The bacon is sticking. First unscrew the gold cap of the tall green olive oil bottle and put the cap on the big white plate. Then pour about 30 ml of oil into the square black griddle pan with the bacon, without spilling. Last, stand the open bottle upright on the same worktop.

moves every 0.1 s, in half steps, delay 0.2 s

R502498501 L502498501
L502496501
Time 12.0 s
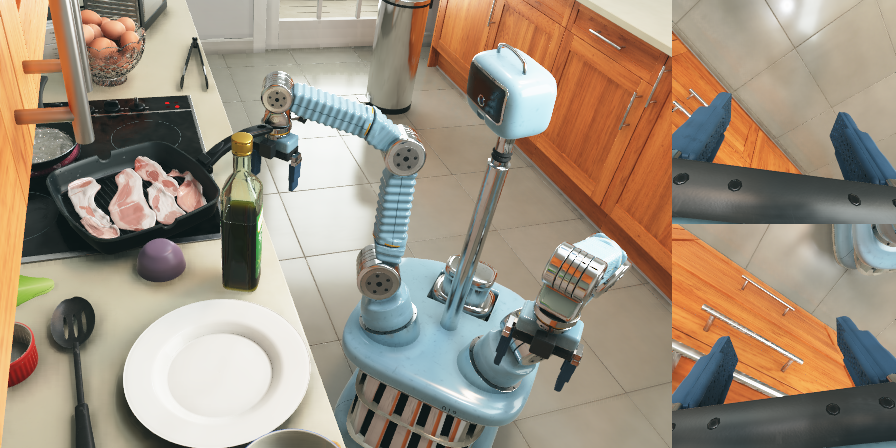C538 R484712553500600500589500454094e557684555 L603705415500600500589500454094e645688469

Re504492501 L502488501e500492500
R501498503e508482501 L501480503e500482500
R501498503e511472499 L501470503e502472501
Re513468500 L502466501e502466501
Re512462502 L502460501e500462500
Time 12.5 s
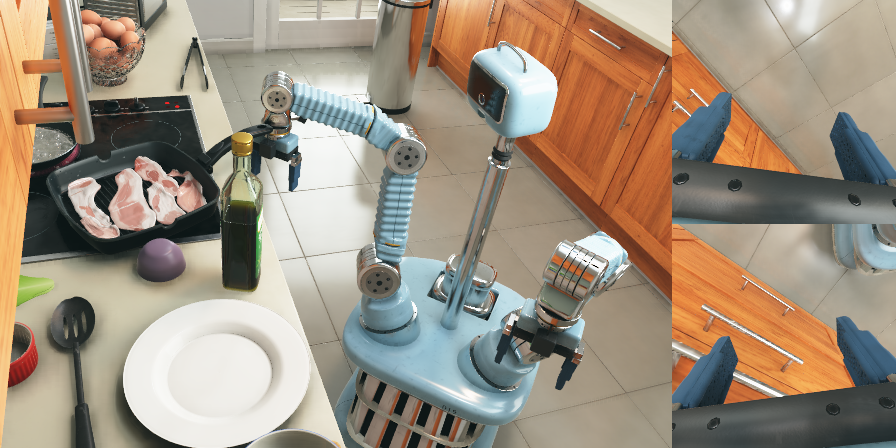C538 R484713553500600500589500454094e559681555 L603703415500600500589500454094e645685468

Re514460502 L502458501e500458500
Re513458500 L499456502e500458500
Re511460499 L500458500e500458500
Re508462501 L502460501e500462500
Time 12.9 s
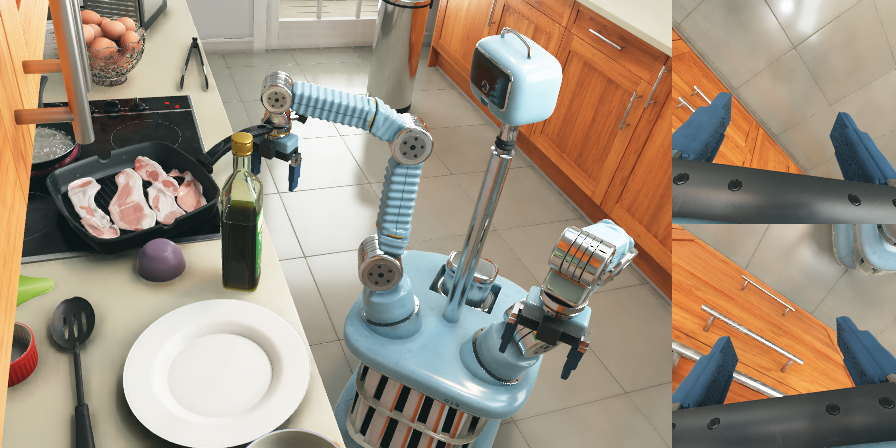C538 R484713553500600500589500454094e561673555 L603694415500600500589500454094e645677468

Re508468501 L501464503e502466501
R502496501e506474500 L501470503e502474501
R502494501e504482501 L501480503e500482500
L502490501
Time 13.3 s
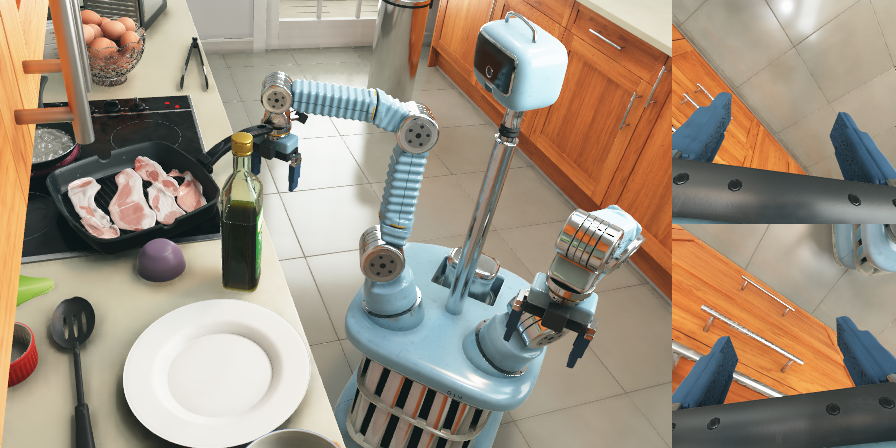C538 R484713553500600500589500454094e562667555 L603688415500600500589500454094e645670468

hold
hold
hold
L490494505496504505500
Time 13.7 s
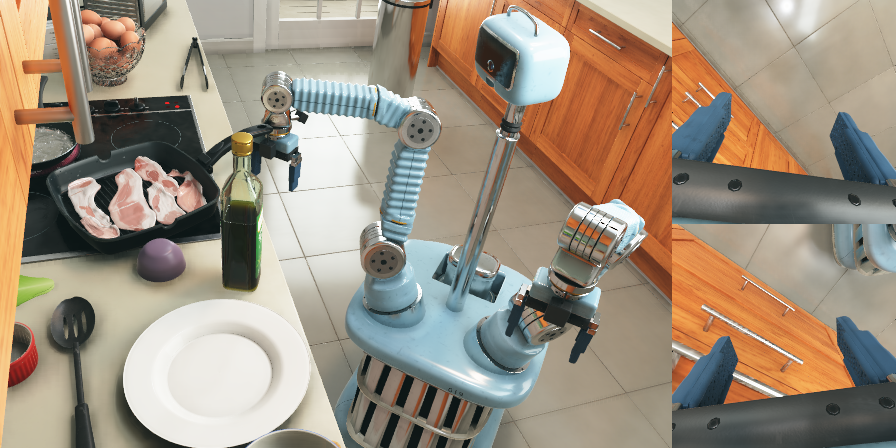C538 R484712553500600500589500454094e563666555 L603686415500600500589500454094e645669468

L476490509494508513500
L451484515486514523500
L429480519481520532500
L410474523476524541500
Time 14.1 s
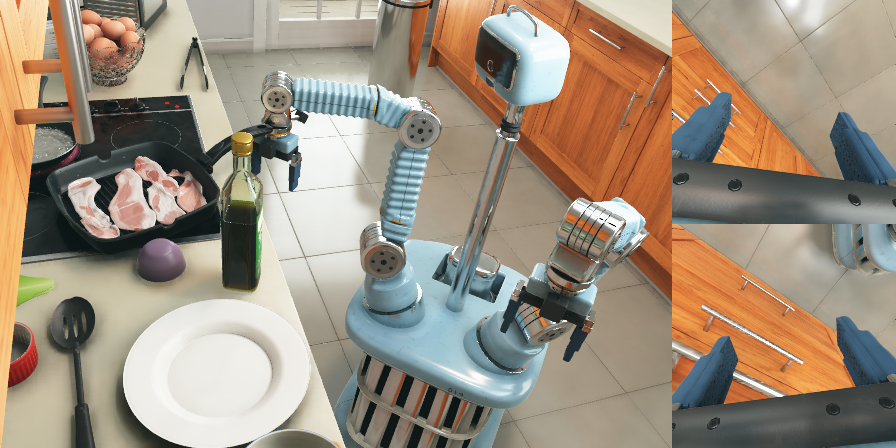C538 R484712553500600500589500454094e563666555 L598685416492600496586505450094e647669470

L401470525474528546500
L398468528474530548500
L396466529474530548500
L393466530472528548500
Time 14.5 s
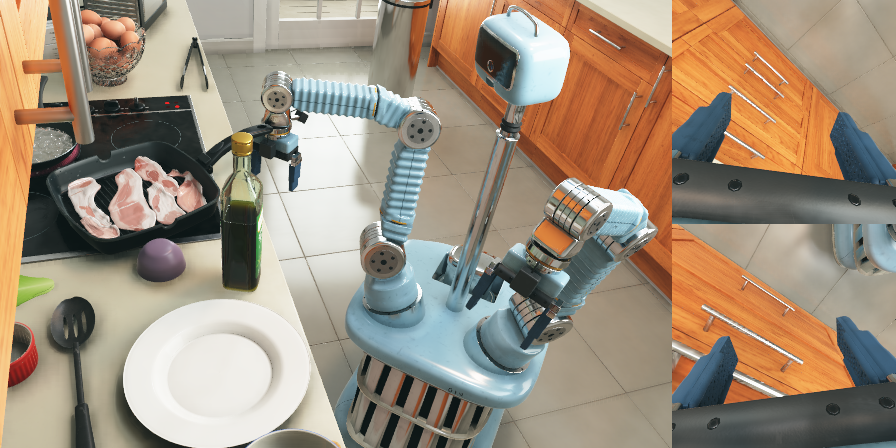C538 R484712553500600500589500454094e563666555 L576680421459590483570519431094e653668474

L391466532472528548500
L388466533473530550500
L386466532473530550500
L384466532474528548500
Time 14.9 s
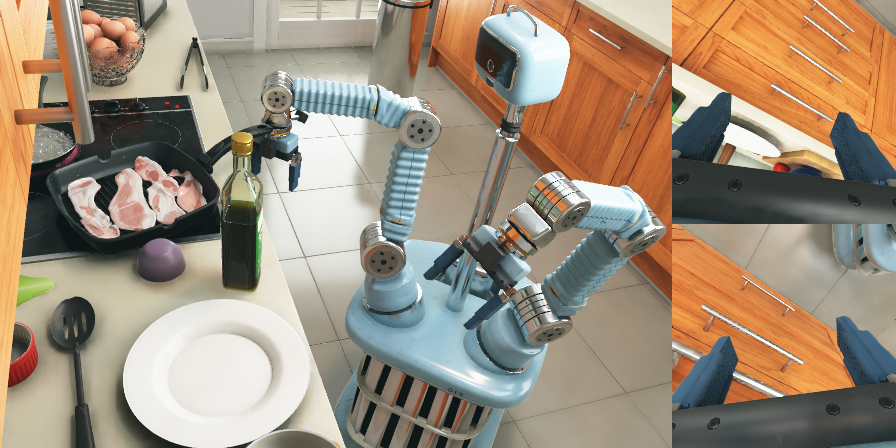C538 R484712553500600500589500454094e563666555 L557675427433572480550524417094e657668477

L379466534472530548500
L375466535472530548500
L372468536474530548500
L370468537473530550500
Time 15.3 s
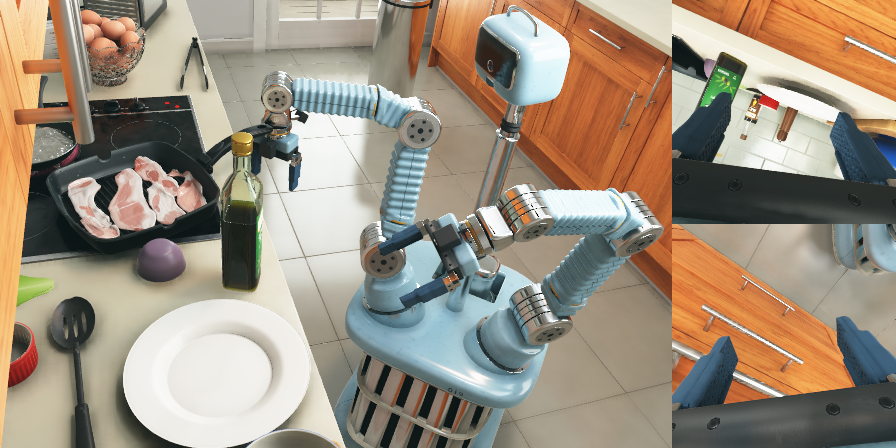C538 R484712553500600500589500454094e563666555 L533669433411544486525520405094e654667476

L375470535474528548500
L389474531477522543500
L410478525482518536500
L437482517487514527500e454524449
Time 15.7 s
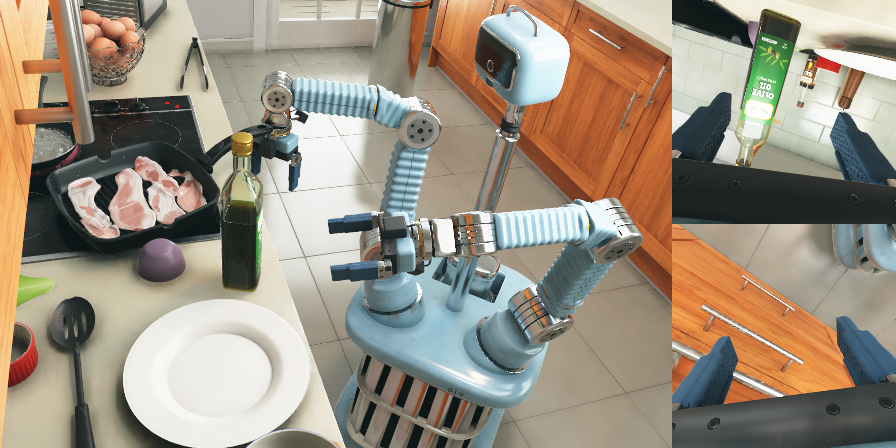C538 R484712553500600500589500454094e563666555 L508664441401513499502507400094e641669468

L463484509490510518500e470518463
L484488505
hold
hold
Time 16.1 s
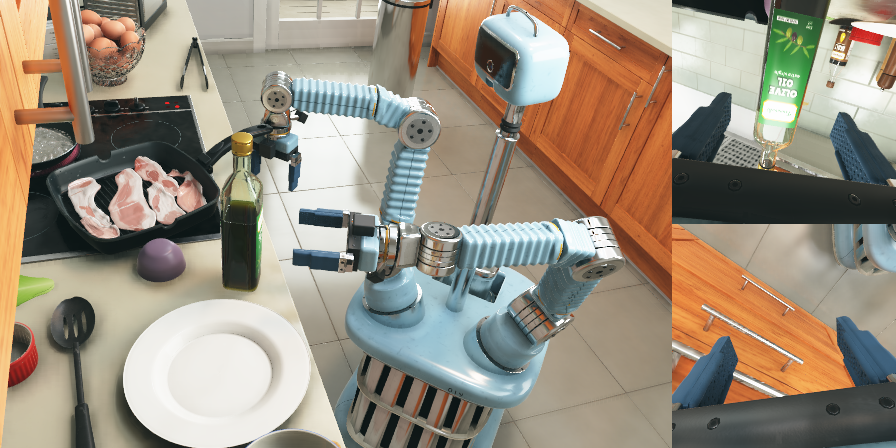C538 R484712553500600500589500454094e563666555 L499662443400501506494500400094e634673461

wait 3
L504496501
L506494502
hold
hold
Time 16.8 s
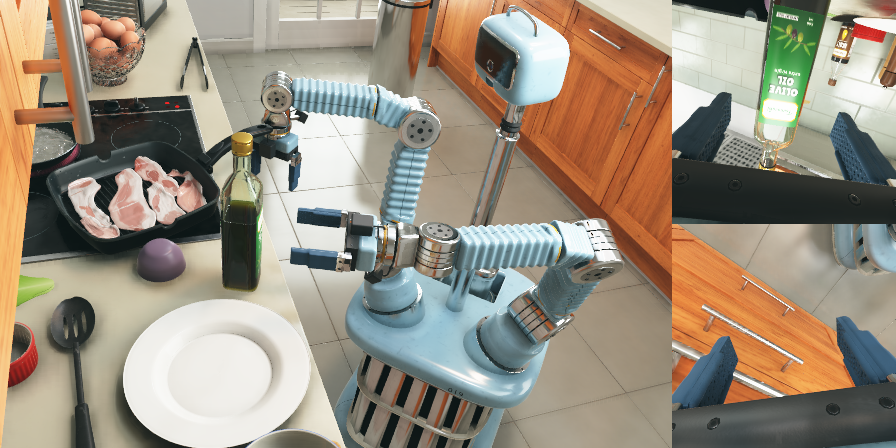C538 R484712553500600500589500454094e563666555 L499662443400501506494500400094e634673461

hold
L487494502
L469492505
L444492505
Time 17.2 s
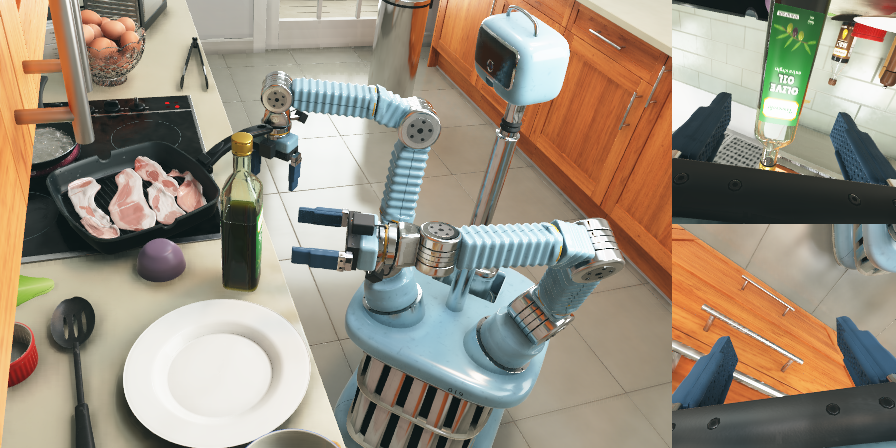C538 R484712553500600500589500454094e563666555 L499661443400501506494500400094e633673461

L426490507
L413490507
L414492506
L425494505
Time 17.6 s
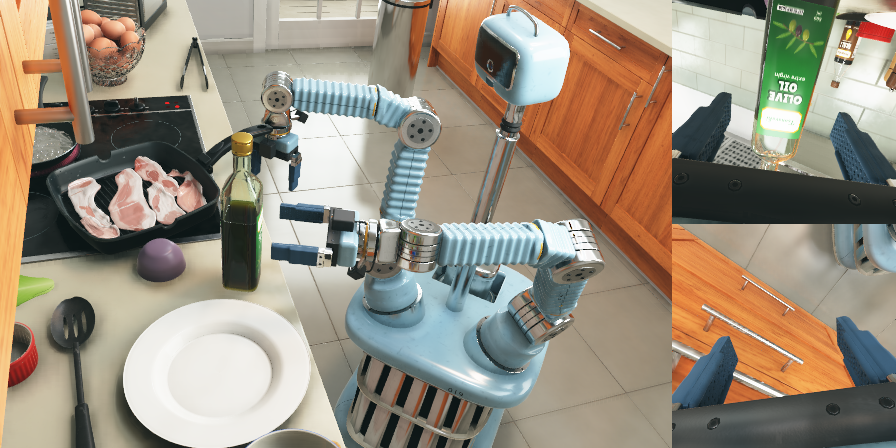C538 R484712553500600500589500454094e563666555 L487660444400501506494500400094e619676462

L442494504
L461494504
L476496503
hold
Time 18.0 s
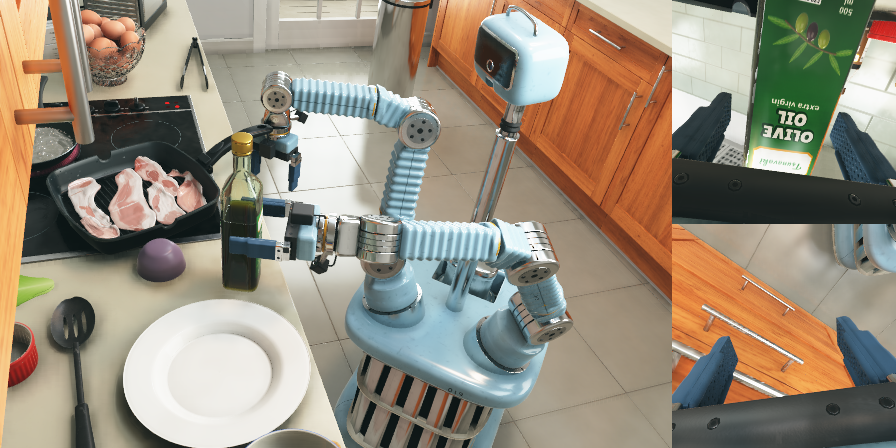C538 R484712553500600500589500454094e563666555 L472660445400501506494500400094e604681465

hold
hold
L502496501499500502460
L502496501499500502460
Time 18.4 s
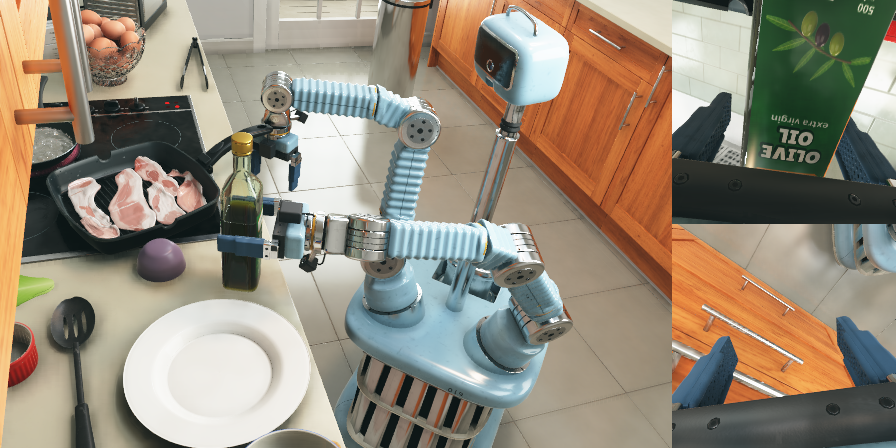C538 R484712553500600500589500454094e563666555 L470660446400501506494500400094e602682465

L502496501500500500460
L504496501500500500460
L503496503500500500490
L504496501500500500490
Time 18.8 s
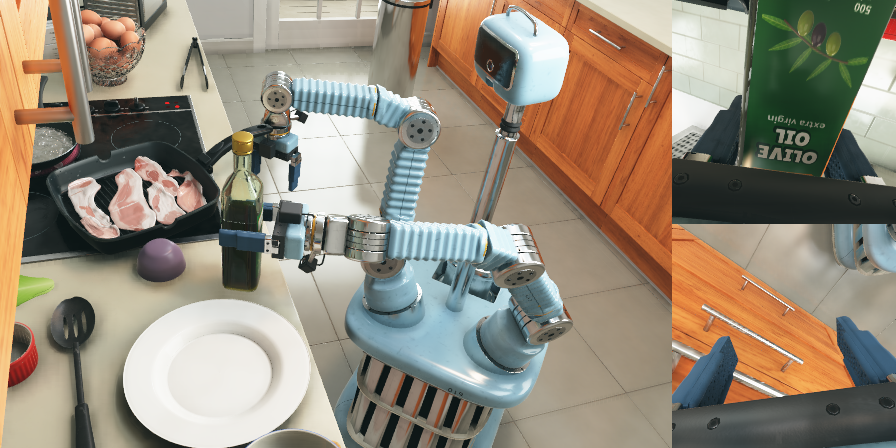C538 R484712553500600500589500454094e563666555 L470660445400500506494500400066e602683465

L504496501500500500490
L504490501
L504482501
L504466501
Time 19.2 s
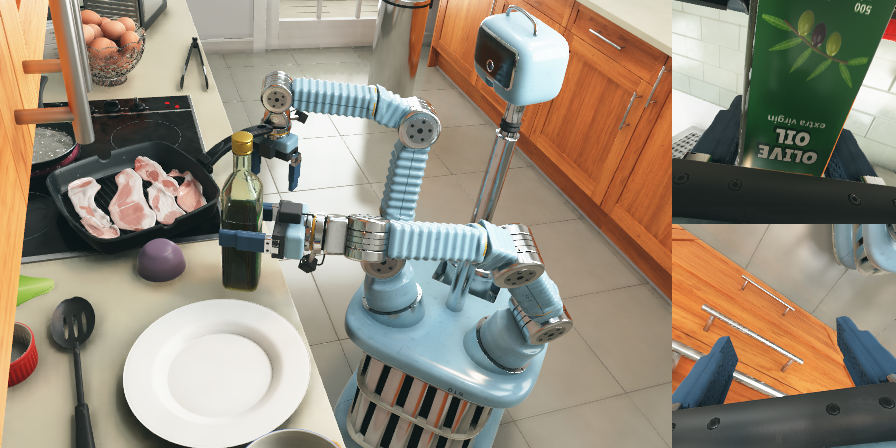C538 R484712553500600500589500454094e563666555 L470660446400500506494500400066e602683465

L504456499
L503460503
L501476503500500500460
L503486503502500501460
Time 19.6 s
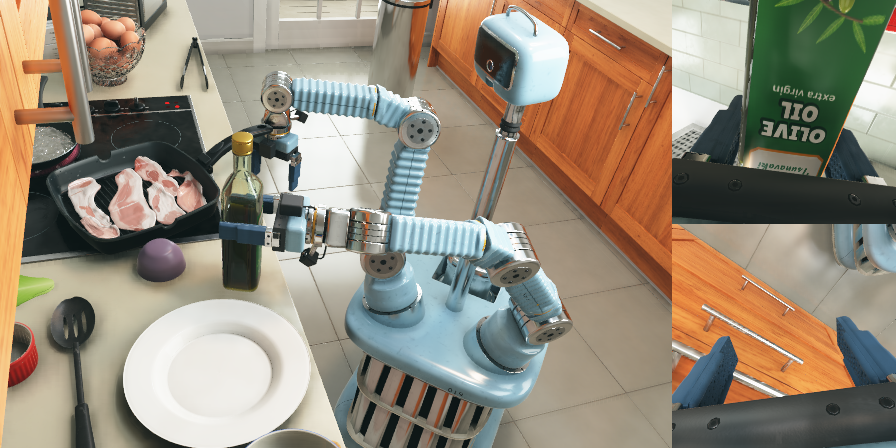C538 R484712553500600500589500454094e563666555 L470654446400500506494500400068e598684467

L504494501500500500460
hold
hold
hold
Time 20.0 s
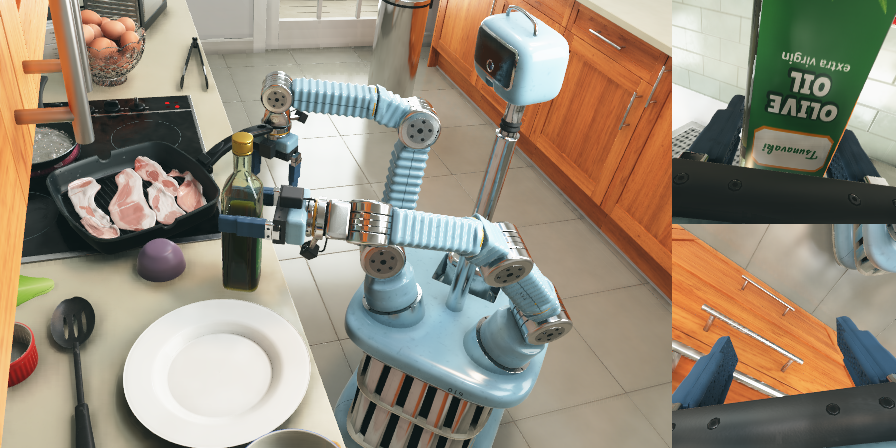C538 R484712553500600500589500454094e563666555 L470652446400500506494500400070e597684468

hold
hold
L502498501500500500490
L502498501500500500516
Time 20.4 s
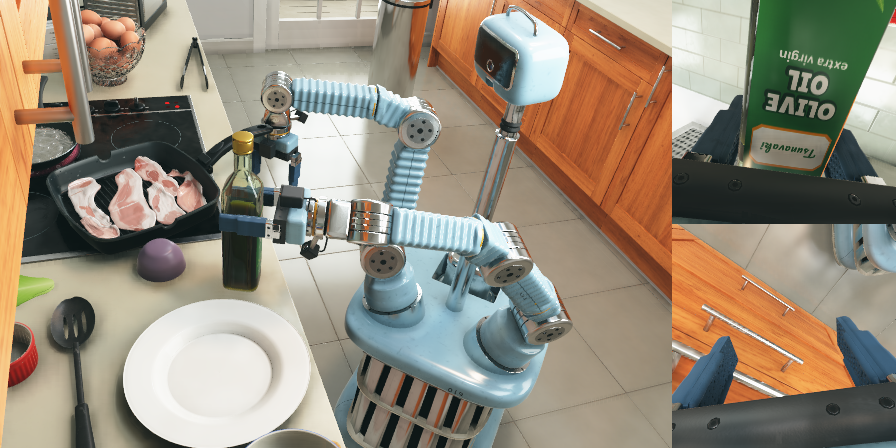C538 R484712553500600500589500454094e563666555 L470652446400500506494500400066e597684468

hold
hold
hold
L504500499
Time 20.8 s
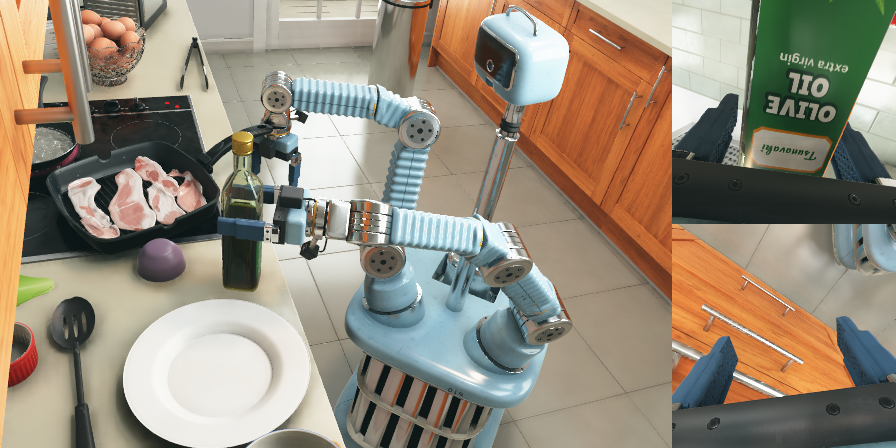C538 R484712553500600500589500454094e563666555 L470652446400501506494500400082e597684468

L503506499
L503518499
L502528501
L503528503
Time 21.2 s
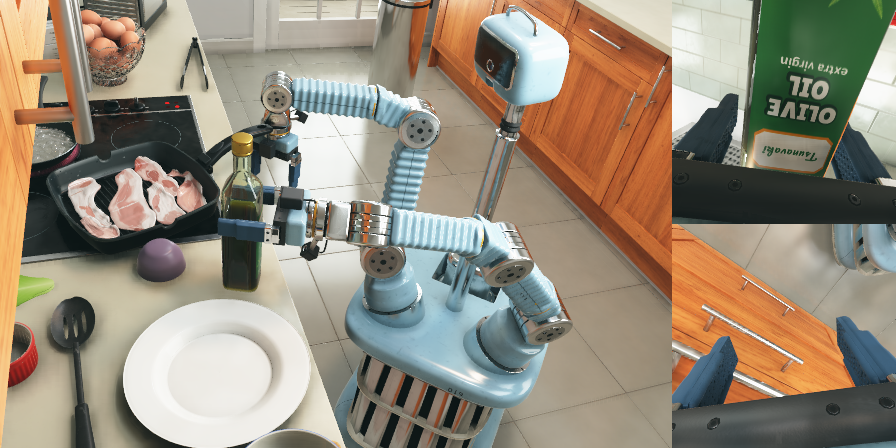C538 R484712553500600500589500454094e563666555 L470654445400501506494500400082e598684467

L504522501
L503512503
L504504501
hold
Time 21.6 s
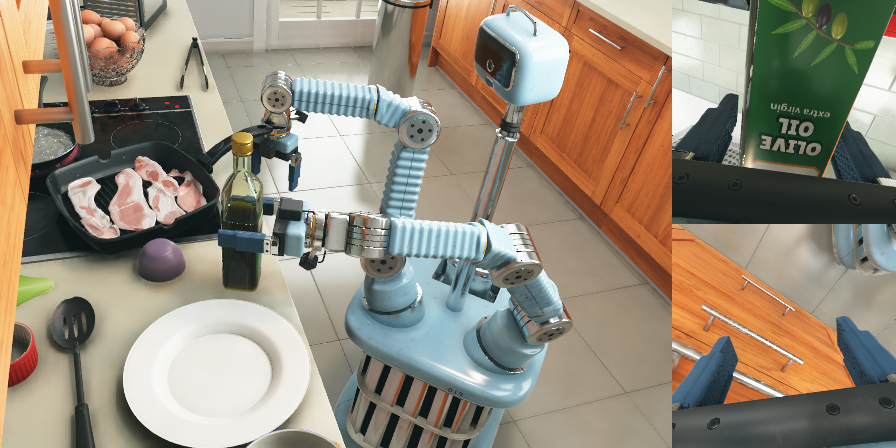C538 R484712553500600500589500454094e563666555 L470659446400500506494500400082e602683465

hold
L502496501500500500460
L502496501499500502460
L502496501499500502460
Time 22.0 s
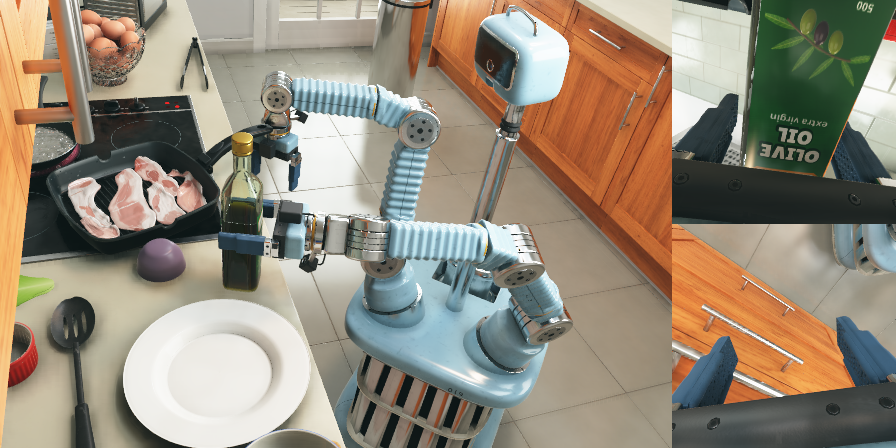C538 R484712553500600500589500454094e563666555 L470660446400500506494500400082e602683465

L503498503500500500460
L503498503500500500490
L503498503500500500490
L503494503500500500490
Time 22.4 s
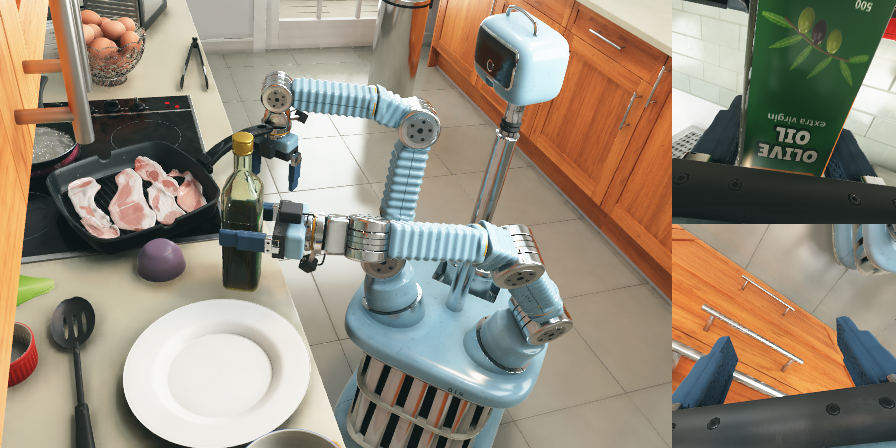C538 R484712553500600500589500454094e563666555 L470660445400500506494500400066e602682465

L503488503
L504476501
L504460499
L504456499
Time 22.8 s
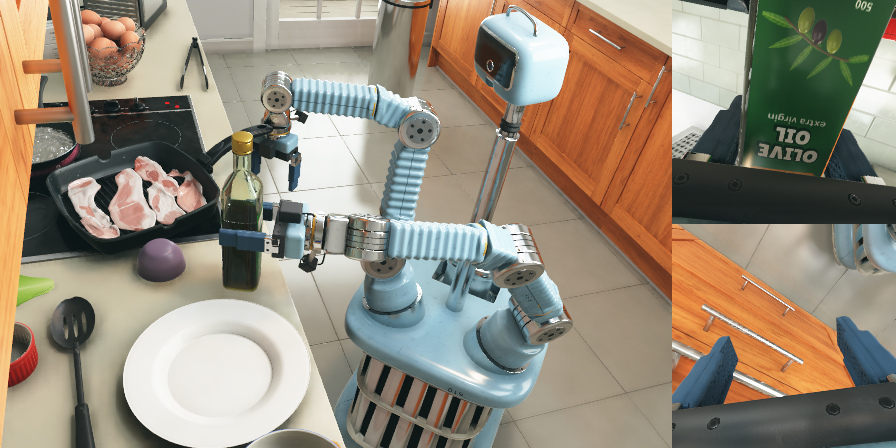C538 R484713553500600500589500454094e563666555 L470659446400501506494500400066e601683466

L503462503
L503474503
L503484503
hold
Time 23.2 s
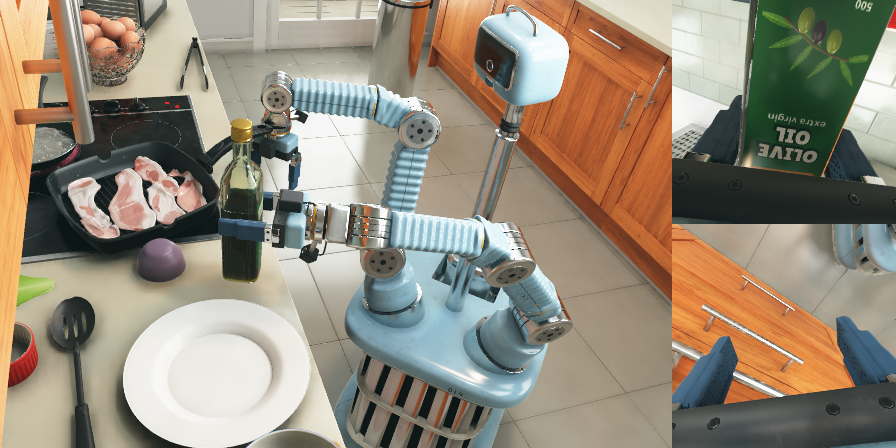C538 R484712553500600500589500454094e563666555 L470653446400501506494500400066e597684468

L504494499
hold
R504498501500502500500 L508494501
R513498500500510500500 L516494501500498500500
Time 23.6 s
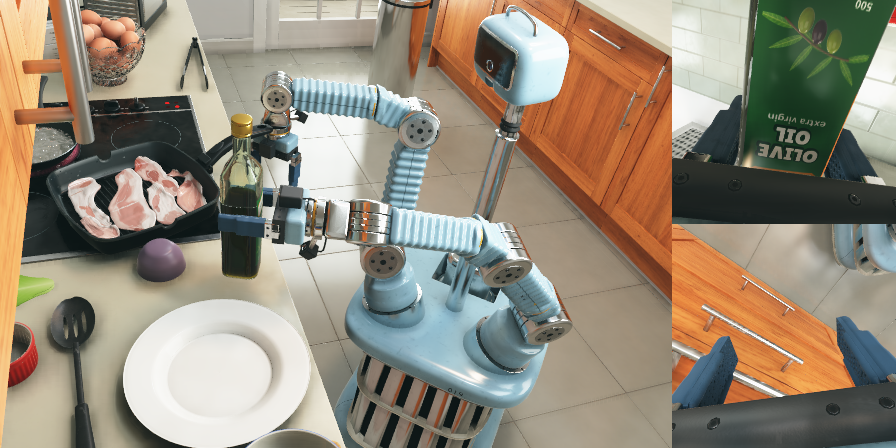C538 R484712553500600500589500454094e563666555 L470652446400500506494500400066e597684468

R528496497500522500468 L534494500498496499500
R558496491499532502500 L565492502492494498500
R581492482498538499500 L591492505490492497500
R593480465494544494500e571512464 L611492507489490496500e625442518
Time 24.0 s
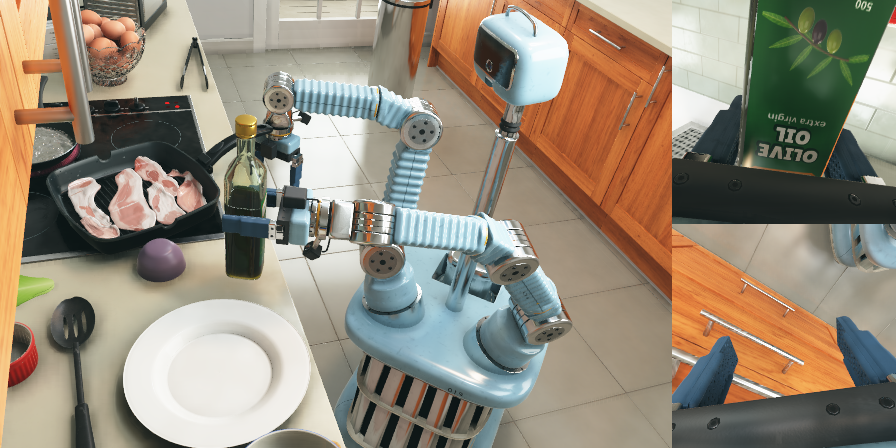C538 R487713553500600500584500446084e568666553 L474652445400500504496499400066e606679468

R588466449485550487500e552510456 L620496506487490496500e627452525
R569450432479554481500 L621496504487490496500e623464530
R551438422475554475500 L623494504487490496500
R534430416472554470500 L620494506487488496500
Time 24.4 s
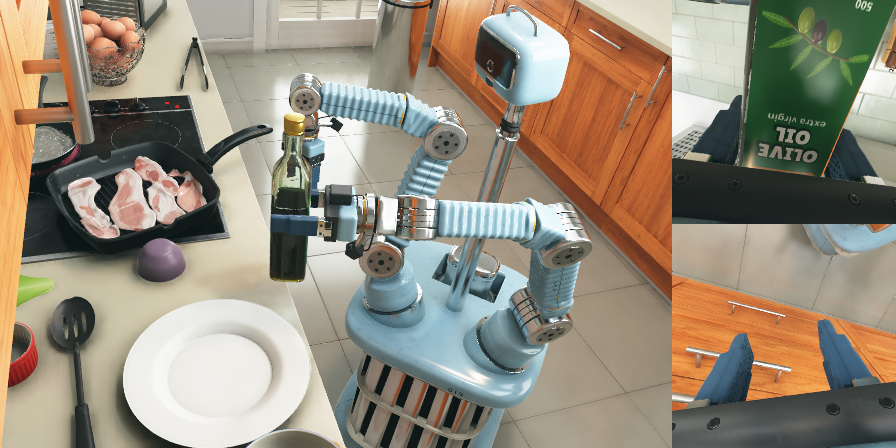C538 R504709545504600494563492423062e579668546 L495652446400502497503490401066e631669471

R525426416473552466500e466490476 L621494504487488496500
R521426416478550465500e464492541 L616496504487488496500
R520426418483546467500e459496594 L613498501485488495500
R520426418485546468500e448500601 L613504501483486494500
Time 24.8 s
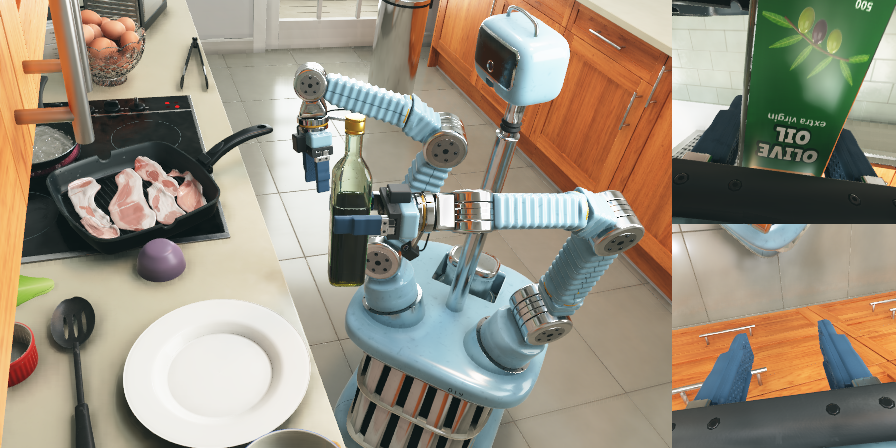C538 R510695528517595473527469409062e574667543 L519652447401504489510481402066e655667478

R519422416490548467500e442498567 L613514495481484494500
R518422413494548467500e441496533 L602526489477480494500
R518420411497546465500e443494507 L585540484473476493500
R519424418499544466500e446494491 L554550482473476491500
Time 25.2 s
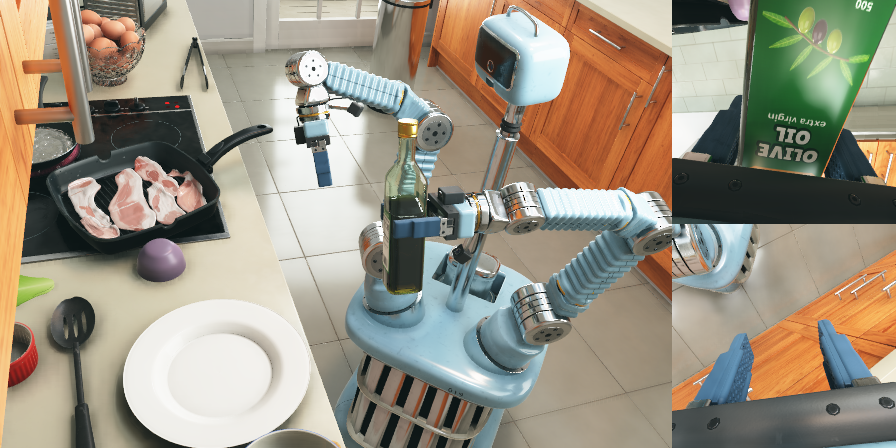C538 R514679509527587458484461409062e564666558 L544656446403505476521466408066e675671484

R517428423500542468500e449496481 L528554480475478492500
R517432428501538471500e447498481 L513556479477480493500
R520434427503536472500e441498481 L507558477477480493500
R524434426506538470500e440498476 L507558479477480493500
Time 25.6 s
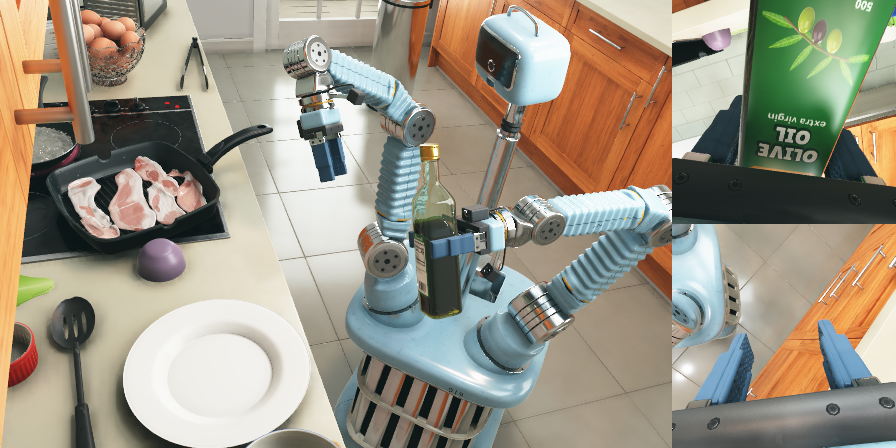C538 R517665494532581451452470418062e554666555 L552667442408504461532450420066e679672497

R535434425506540468500e443500469 L504554480479482493500
R545438426506538468500e444504467 L506544483483484494500
R564444433507536471500e457504469 L506532487487488494500
R576454441506532475500e485500468 L504518493491492495500
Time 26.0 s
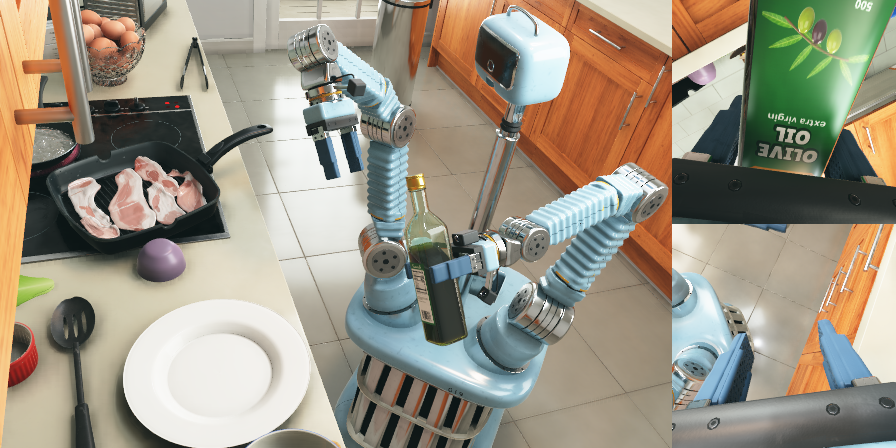C538 R522655481534578448430484430062e542666549 L553677438413501451539439431066e669670512

R581464451507526479500e512496470 L503506497
R569474462505520485500e522496471 L503498499498498499500
R550482474503512490500e521496480
R532488485
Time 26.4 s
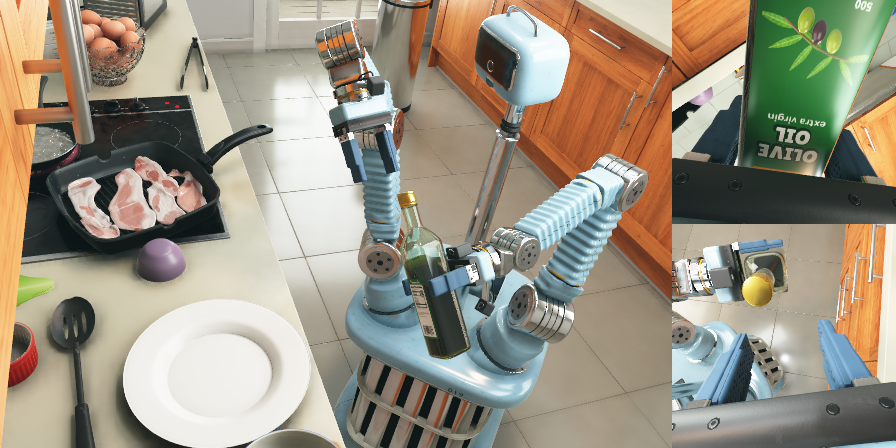C538 R537648469535576446416500446062e542665543 L553681436416500446540435436066e665669516

R516492495
hold
hold
hold
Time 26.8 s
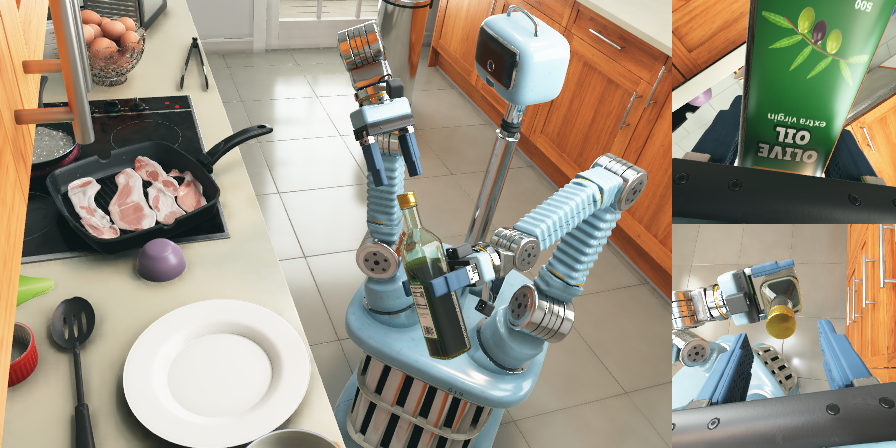C538 R542647466535576445414503449062e545665541 L553681436416500446541435436066e665669516

R502496501
hold
R505502497
R508508494
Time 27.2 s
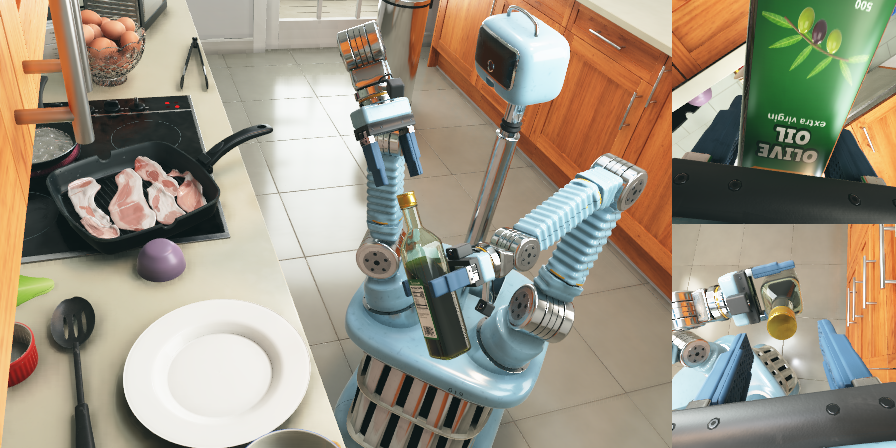C538 R542646466535576445414503449062e545665541 L553681436416500446541435436066e665669516

R512516489
R514520483
R514524482
R514522483
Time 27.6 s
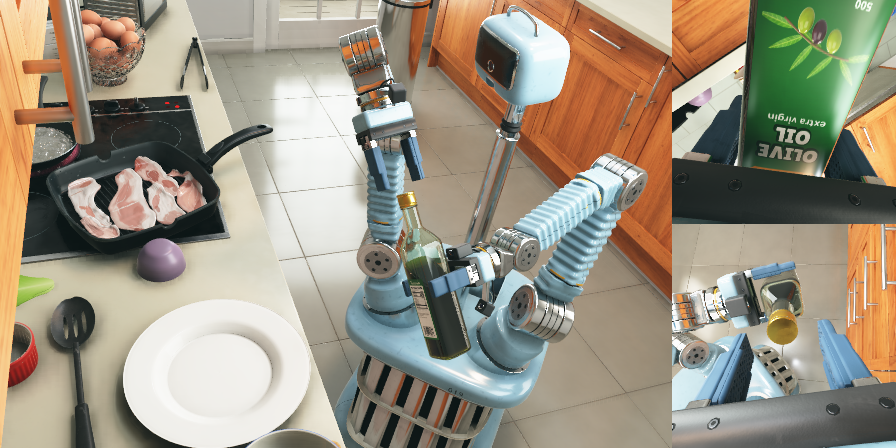C538 R544649464536576445414503448062e545665544 L553681436416500446541435436066e665669516

R512514489
R508508494500500500460
R504502499500500500460
R502498501500500500460
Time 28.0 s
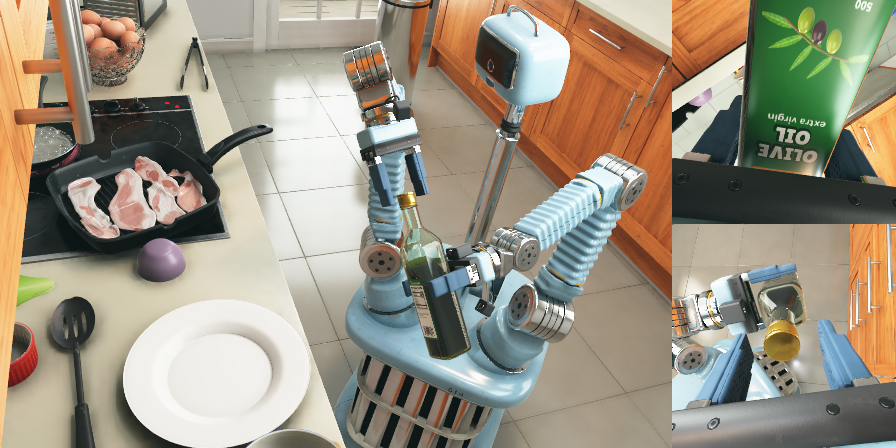C538 R546653461536576445414503449062e547665546 L553681436416500446541435436066e665669516

R501496503500500500460
R501496503500500500490
R501498503500500500490
R501496503499498502490
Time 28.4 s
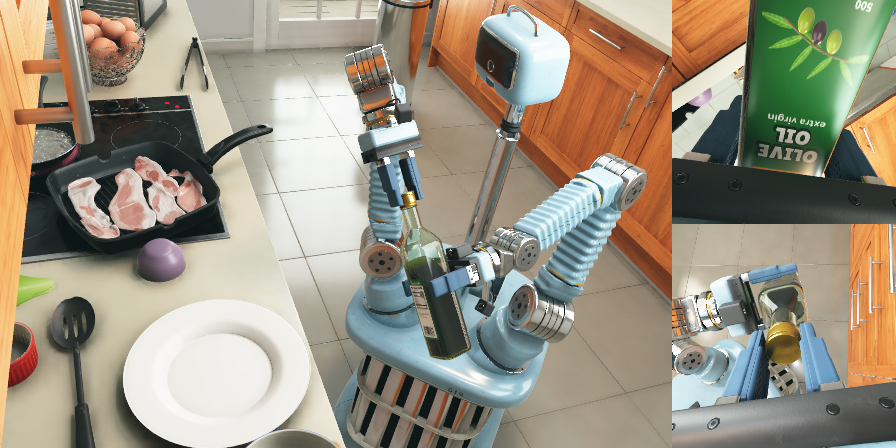C538 R546654460536576445414503448032e547665545 L553681436416501446541435436066e665669516

R501496503495488509500
R501496503487476519500
R501498503479458531500 L501496503498502499500
R499498502474442542500
